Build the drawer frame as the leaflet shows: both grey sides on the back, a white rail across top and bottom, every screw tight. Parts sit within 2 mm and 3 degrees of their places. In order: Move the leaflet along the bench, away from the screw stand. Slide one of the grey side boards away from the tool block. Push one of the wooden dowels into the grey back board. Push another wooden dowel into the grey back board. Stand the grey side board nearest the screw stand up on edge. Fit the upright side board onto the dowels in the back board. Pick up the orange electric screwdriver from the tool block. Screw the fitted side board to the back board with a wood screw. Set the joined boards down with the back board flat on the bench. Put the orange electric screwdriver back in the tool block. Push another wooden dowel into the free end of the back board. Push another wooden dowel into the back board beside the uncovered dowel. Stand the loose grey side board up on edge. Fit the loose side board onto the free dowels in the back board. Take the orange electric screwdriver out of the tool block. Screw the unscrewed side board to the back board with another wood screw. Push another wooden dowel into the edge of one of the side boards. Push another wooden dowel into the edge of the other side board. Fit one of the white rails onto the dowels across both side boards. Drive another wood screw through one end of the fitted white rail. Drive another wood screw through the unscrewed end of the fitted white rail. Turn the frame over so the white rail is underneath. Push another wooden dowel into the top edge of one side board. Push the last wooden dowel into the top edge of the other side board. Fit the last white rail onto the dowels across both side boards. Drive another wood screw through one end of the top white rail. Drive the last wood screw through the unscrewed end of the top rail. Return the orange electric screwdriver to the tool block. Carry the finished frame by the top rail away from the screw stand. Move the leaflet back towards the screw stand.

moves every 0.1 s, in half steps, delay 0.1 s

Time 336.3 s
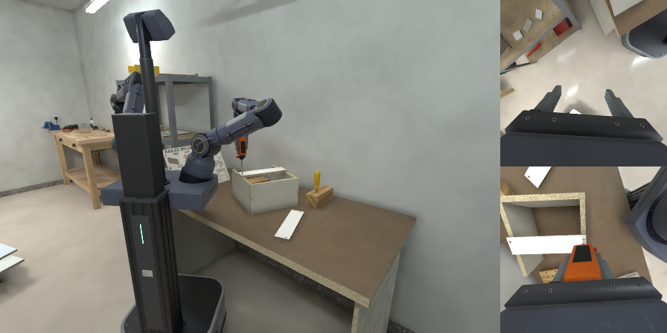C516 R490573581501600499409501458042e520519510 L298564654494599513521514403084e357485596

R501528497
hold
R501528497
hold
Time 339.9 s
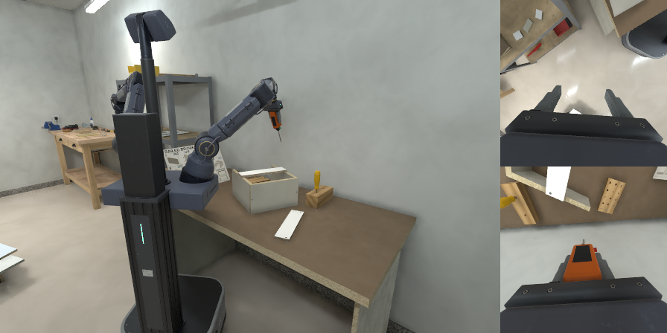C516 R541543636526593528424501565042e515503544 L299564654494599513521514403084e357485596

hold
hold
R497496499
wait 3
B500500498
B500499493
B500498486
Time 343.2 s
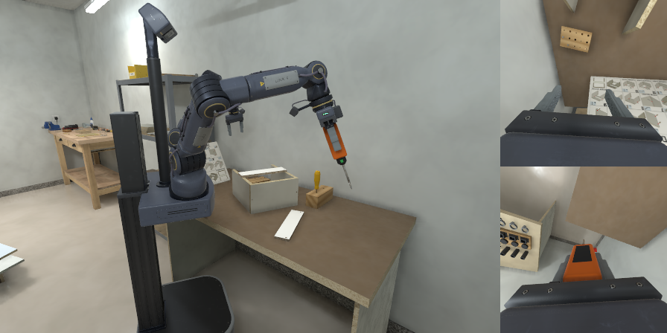C516 R568543438536593489528501596042e472503423 L482564665509599511421513440084e454485588

B501493441
B501495448
B501496454
B500496462
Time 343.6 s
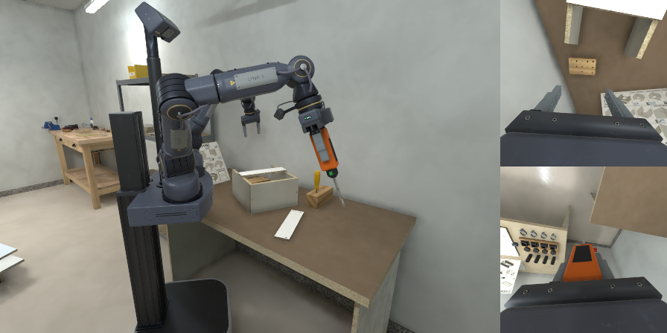C516 R551543409534593482544501590042e455503411 L507564648511599509411513455084e465485577

B500496468
B500497475
B500498483
B500499491
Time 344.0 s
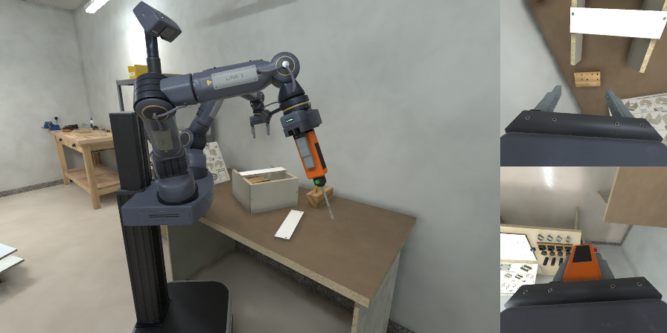C516 R540543394532593479553501585042e444503406 L520564637511599508408514464084e471485570

hold
hold
L503526505489500498461
L510554508476502495500
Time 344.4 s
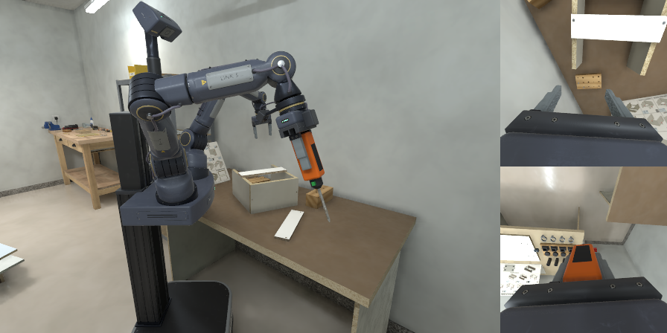C516 R538543392531593479554501584042e442503405 L521564635512599508407513466084e472485569

L519586514463502492500
L524606517457502489500
L527618519450502488500e565582611
L529620518448502487500e566604615
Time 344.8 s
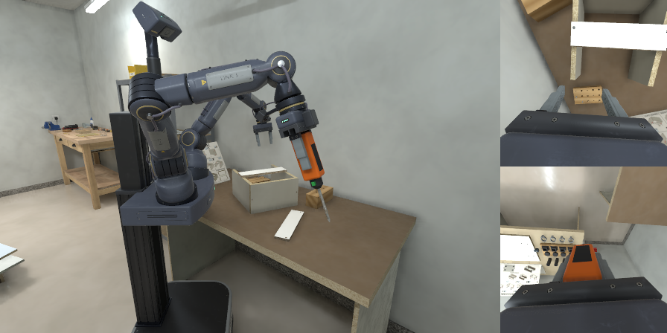C516 R538543392531593479554501584042e442503405 L525581637516598485407510464064e479492585

L528618516448502487500e554620617
L526618517448502487500e538638617
L526616517448502487500e523654614
L524604517452502488500e504658602
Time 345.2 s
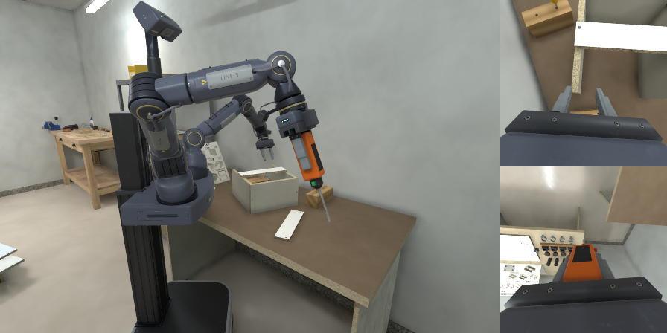C516 R538543392531593479554501584042e442503405 L532606641524583450407504463045e491517609

L519580512463500490500e494636575
L512556508476500493500
L507526503489500496500
hold
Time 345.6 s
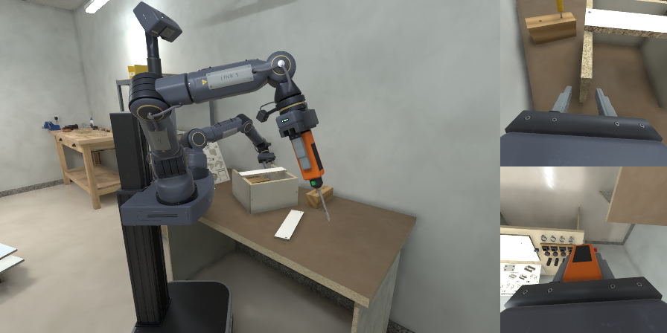C516 R538543393531593479554501584042e442503405 L536623644528565429407500463045e490544625

hold
L498498498500500500500
hold
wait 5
L498500498
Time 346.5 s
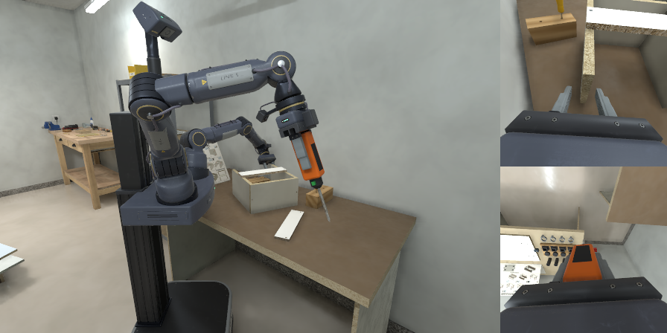C516 R538543392531593479554501584042e442503405 L536624644529564428407500463045e489546626

hold
L500498498
hold
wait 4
L500516490500498500491
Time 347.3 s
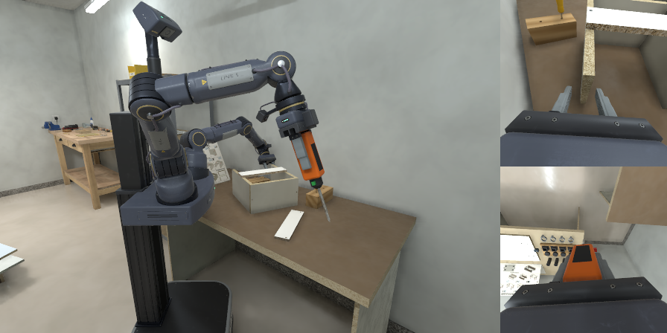C516 R538543392531593479554501584042e442503405 L537624644529564428407500463045e490546626

L501532477500496502500
L507540464
L513538458
L514534462
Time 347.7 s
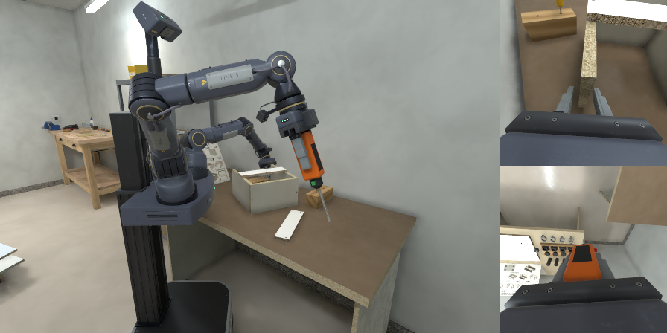C516 R538543392531593479554501584042e442503405 L538631639529564429408500462036e491547624

L510524471
L503512485
hold
L500498500
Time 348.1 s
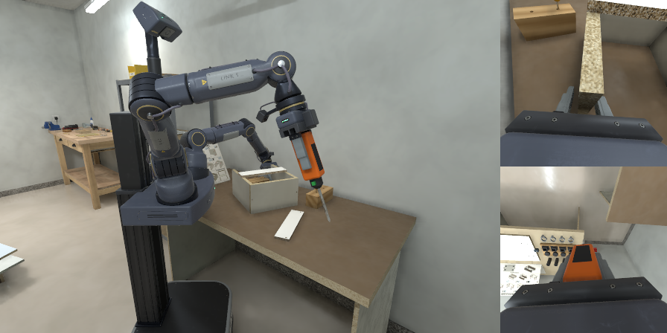C516 R538543392531593479554501584042e442503405 L540636633529564429408500462036e494548622

L500498500502500500464
hold
hold
hold
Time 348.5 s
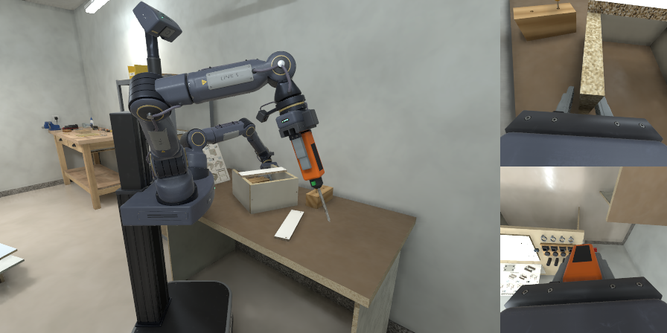C516 R538543392531593479554501584042e442503405 L540635634529565430408500462030e494548622

hold
hold
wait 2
L501474496511498504500
L502448491522498508500
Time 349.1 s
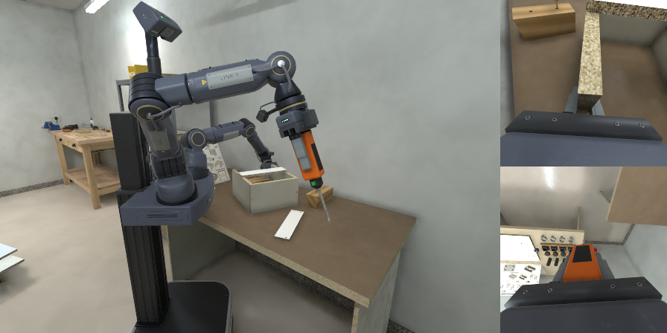C516 R538543392531593479554501584042e442503405 L540635633529565429407500462017e494548622

L501422496534498513500
L498410511538498514500e511396426
L489408535540500516500
L479410554540502516500
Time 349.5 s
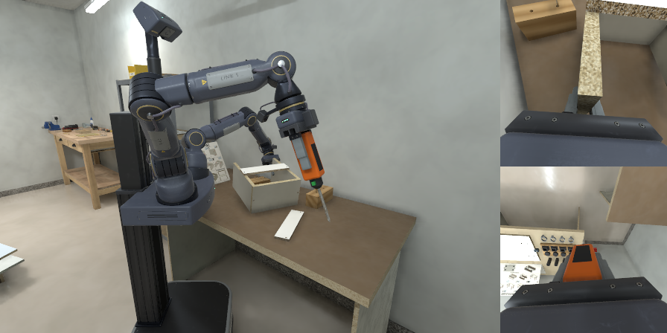C516 R538543392531593478554501584042e442503405 L541623633524579444408500461017e497529610

L471412572540504516500
L467416583540504516500
L469426582538502514500
L473436573536500515500
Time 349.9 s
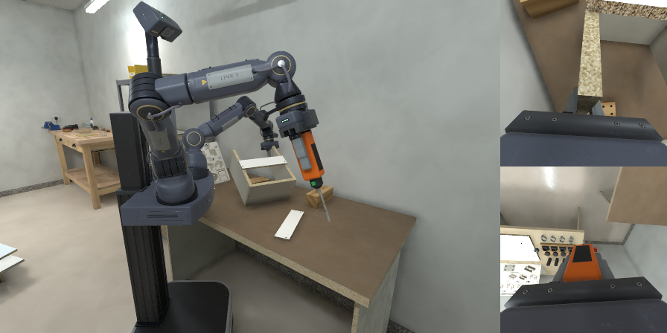C516 R538543392531593479554501584042e442503405 L536605646512595470407500462017e495516601

L479438564538500514500
L483444547538502514500e511490457
L492450520540502516500e517490435
L503460487538504516500
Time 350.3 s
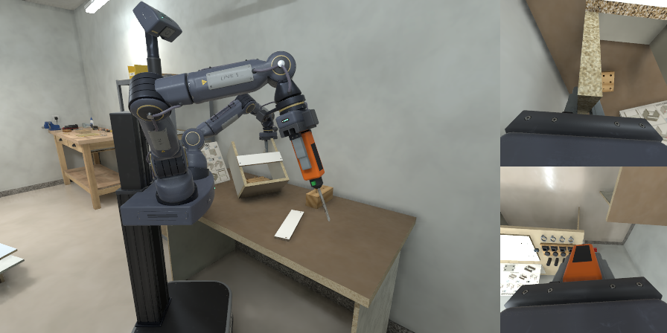C516 R538543392531593478554501584042e442503405 L531592660501600497408500461017e495512595

L517470455538502514500
L523476438538502514500
L531484424540504516500
L530494422538506516500
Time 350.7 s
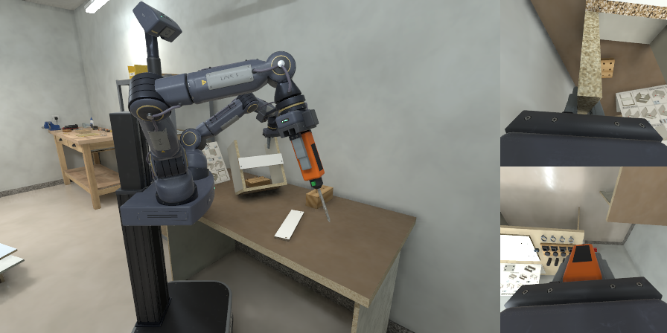C516 R538543392531593479554501584042e442503405 L534585652490597524408500460017e498511574

L525502435529504512500
L517508453520504508500e510538430
L511510465513504505500
L511512467513504505500
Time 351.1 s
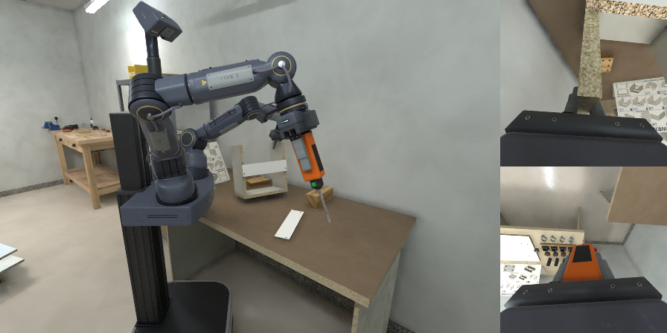C516 R538543392531593479554501584042e442503405 L540583638480587546408500461017e501518553

L509514467513506505500
L510514469511506506500
L508516472511506504500
L508520478509502502519
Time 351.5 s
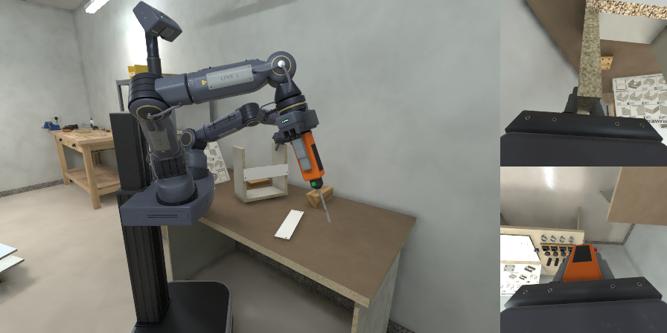C516 R538543392531593479554501584042e442503406 L543584630476579556408500461017e502524543

L503518487502504502500
L498514500498504498500
hold
hold
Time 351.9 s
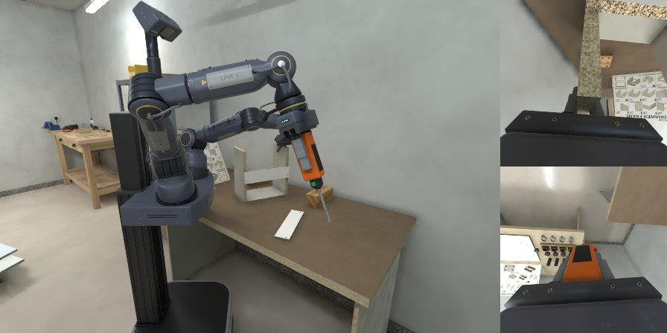C516 R538543392531593479554501584042e442503406 L545585626475575561408500461021e502528539

hold
L498502498496500499500
L498504500485500495500
L499506504471500488500
